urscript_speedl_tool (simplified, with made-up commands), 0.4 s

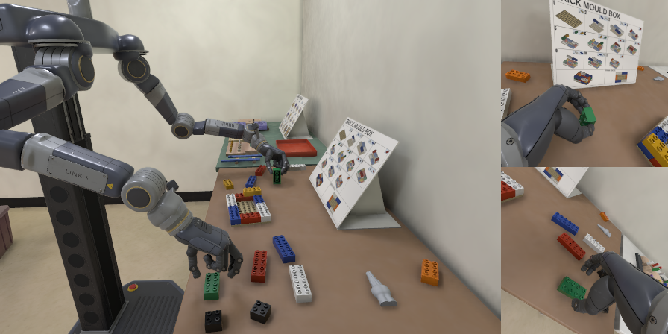R -93 414 527, 0 100 0, 100 0 8, 58, tips 15 10 124, 24 84 126, 7 83 125, -10 40 66, -21 39 59. L 96 404 1130, -3 66 -75, -100 0 4, 27, tips 15 -25 124, 24 -67 125, 6 -67 125, -10 -41 56, -21 -41 51. Base. Camera 465, -1 32 95, 100 3 0

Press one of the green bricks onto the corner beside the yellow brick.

right: speedl(in_tool([0.000, 0.000, 0.000, 0.00, 0.00, 0.00]), a=5)
right: rq_move(99)
right: set_thumb([0.000, 0.000, 0.000])
right: set_index([0.000, 0.000, 0.000])
right: set_middle([0.000, 0.000, 0.000])
right: set_ring([0.000, 0.000, 0.000])
right: set_little([0.000, 0.000, 0.000])
left: speedl(in_tool([0.012, 0.001, -0.008, -0.14, -0.67, 0.15]), a=5)
left: rq_move(224)
left: set_thumb([0.000, 0.002, 0.000])
left: set_index([0.000, -0.003, 0.000])
left: set_middle([0.001, -0.002, 0.001])
left: set_ring([0.001, -0.004, -0.001])
left: set_little([0.000, 0.000, 0.000])
set_base([0.000, 0.000, 0.000])
